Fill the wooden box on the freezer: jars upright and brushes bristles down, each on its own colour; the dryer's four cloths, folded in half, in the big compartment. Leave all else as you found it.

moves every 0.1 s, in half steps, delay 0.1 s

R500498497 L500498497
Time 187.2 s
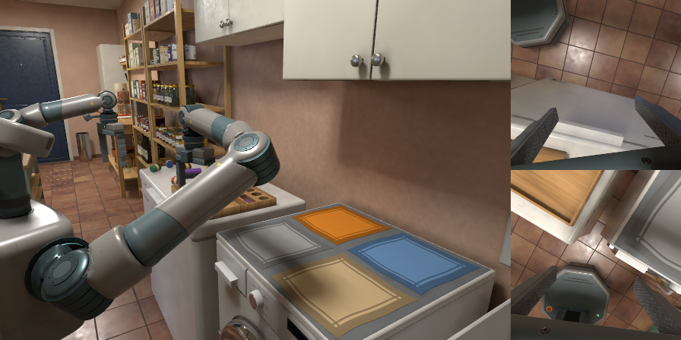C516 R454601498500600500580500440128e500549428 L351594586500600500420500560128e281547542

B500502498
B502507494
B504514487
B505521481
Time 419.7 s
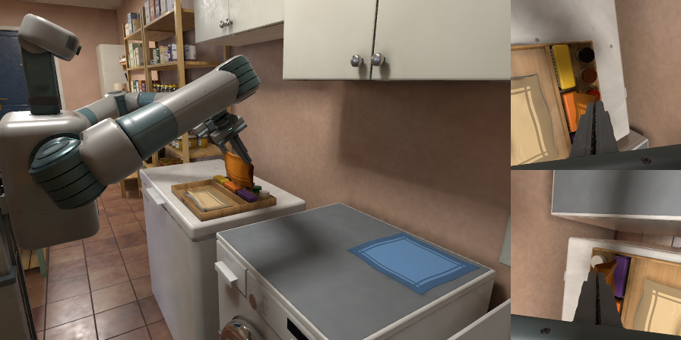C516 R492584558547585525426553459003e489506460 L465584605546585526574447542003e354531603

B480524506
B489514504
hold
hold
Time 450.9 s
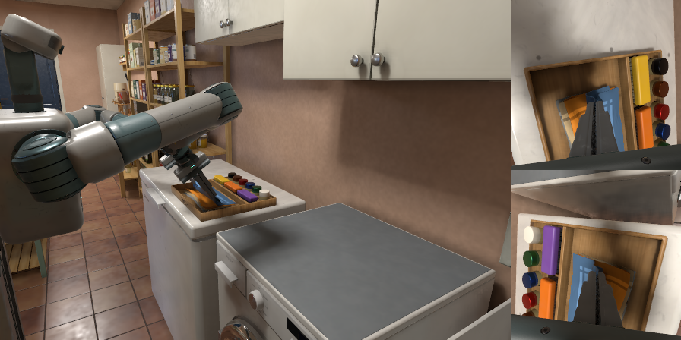C516 R460618552546585526427553458003e477523475 L433618598546585527573447543003e324547609

R472528480 L471528482
R471526482 L471526482e483508500
R476522485 L477522484
R484514488 L484514488
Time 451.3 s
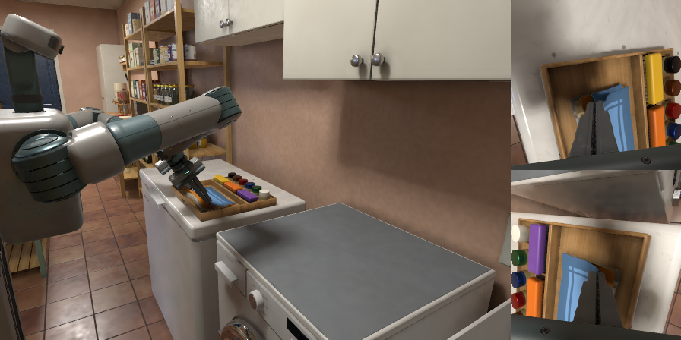C516 R455623549546585526427553458003e476525477 L429623596546585527573447543003e321549609

R491508491 L490508493
hold
R498500496
hold
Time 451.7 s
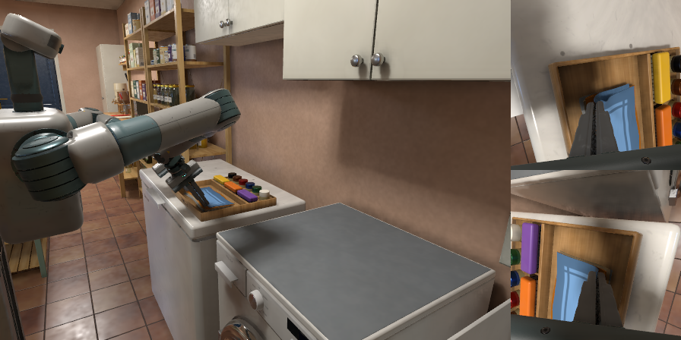C516 R453625548546585526427553458003e475527478 L427625595546585527573447543003e319549609

hold
hold
R500498497500500500512 L500496497500500500512
hold
hold
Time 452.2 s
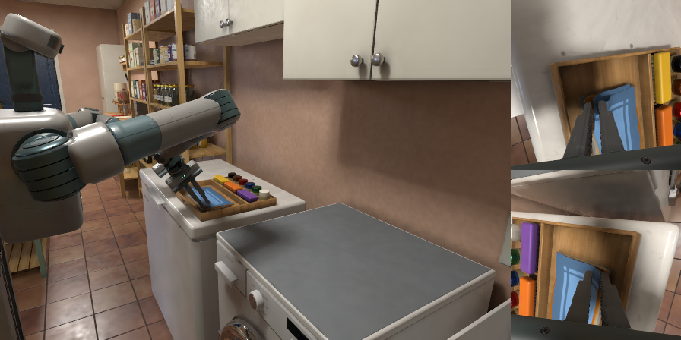C516 R453625548546585526427553458015e475527478 L427625595546585526573447543015e319549609

L500498497
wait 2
R498494496 L498494496
R496488495 L495488494
R490480493 L490478490
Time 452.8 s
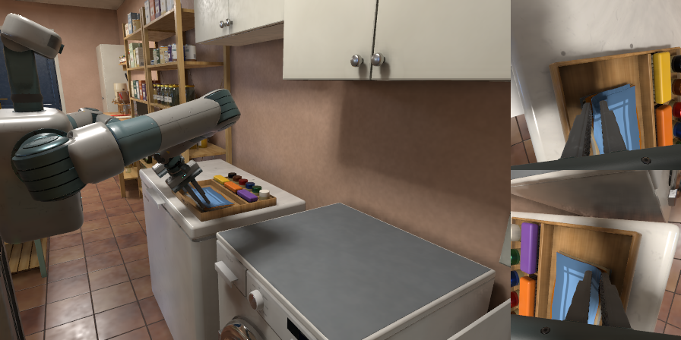C516 R453625548546585526427553458015e475527478 L426625595546585526573447543015e319549609

R485470489 L485470489
R481464486 L482464487
R481458486 L482458487
R482452487 L482450487
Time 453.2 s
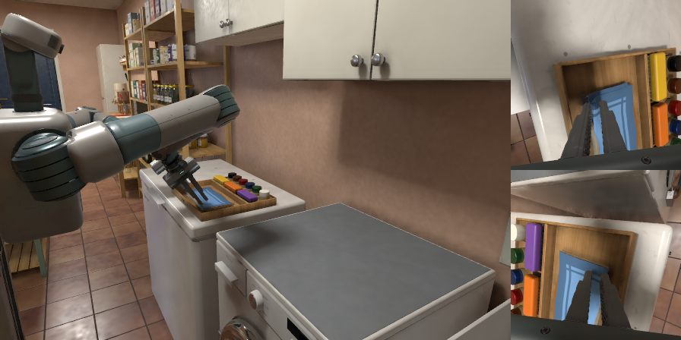C516 R451620547546585526427553458015e475524478 L424620593546585526573447543015e317548608

R485444489 L485444489
R487438491 L487438491
R490432490499500502516e493454485 L489432492500500500516e488472496
R491430491e497452480 L490430493499500502500e491468499
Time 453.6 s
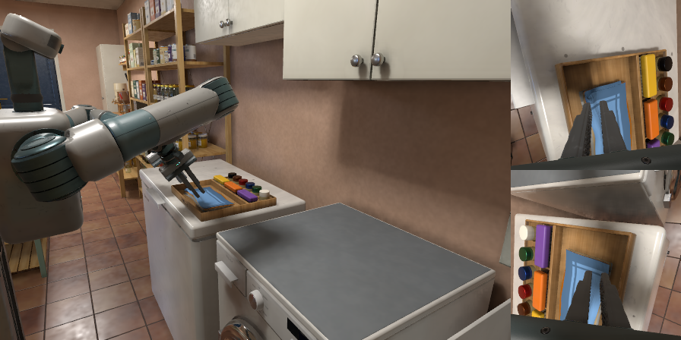C516 R449612546546585526427553458017e474519476 L422612592546585527573447543017e314546608

R493426490496500505528e500452476 L491426496498500503528
R495426489496500509500e507458470 L491426496496500509500
R498428489495500511530 L491428499495500511529
R499432487493498513500 L491430499493502513500
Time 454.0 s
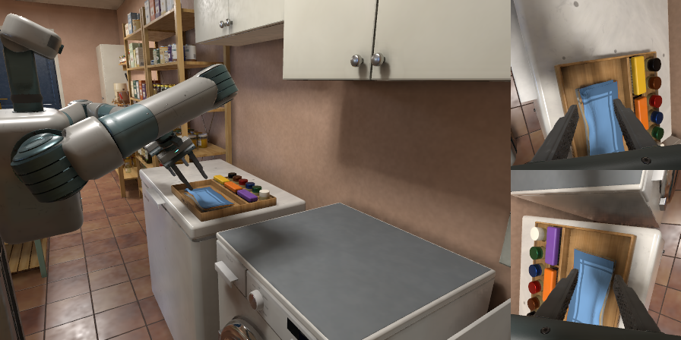C516 R448600544543587525425550457074e474511473 L420600592544586525574450544074e313540607

R501436486492498514530 L491434499492502514530
R499436484492500514500 L491436499492500514500
R498438486492500514510 L491440499492500514510
R499450487493500513500 L493450500495500511500
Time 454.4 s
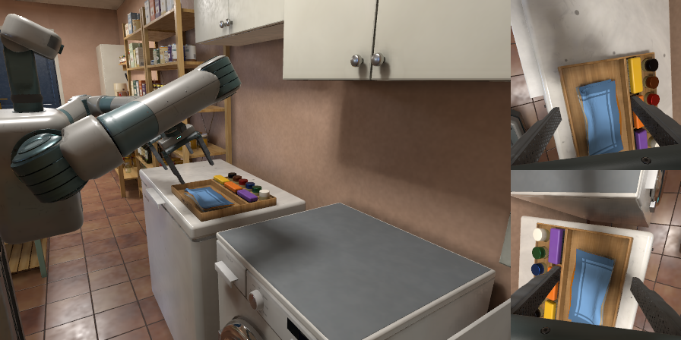C516 R448590543537591521422543454128e476506467 L419590592537590521578457545128e314535607

R500464490 L493462500496500509500
R499478494496500505500
hold
hold
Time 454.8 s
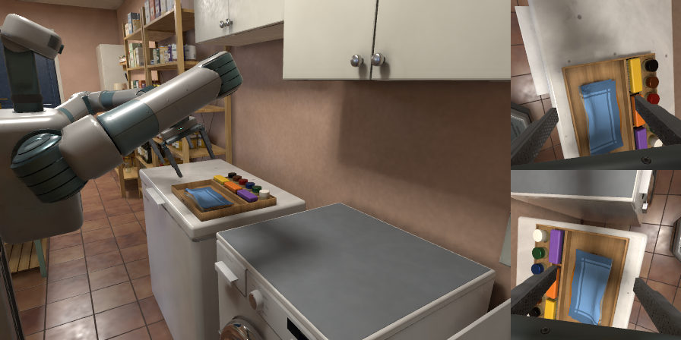C516 R448585542532593519420537453128e478504464 L418585592533593519580462546128e316532607

R500498497 L500496497
hold
hold
hold
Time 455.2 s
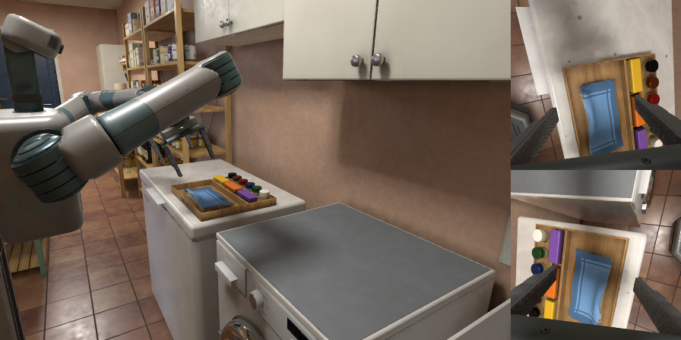C516 R448584542532593519420537453128e478503464 L418585592533593519580462546128e317532607

hold
hold
hold
hold
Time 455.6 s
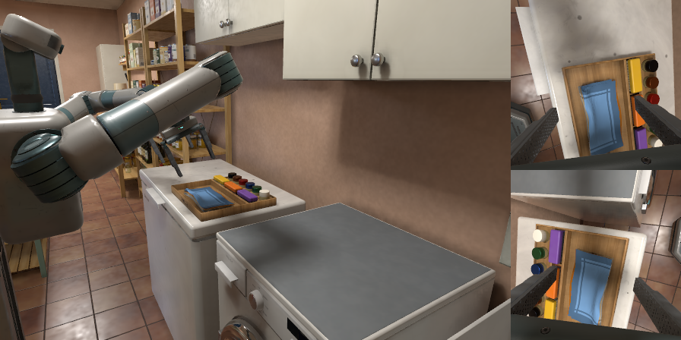C516 R448584542532593519420537453128e478503464 L418585592533593519580462546128e317532607

done
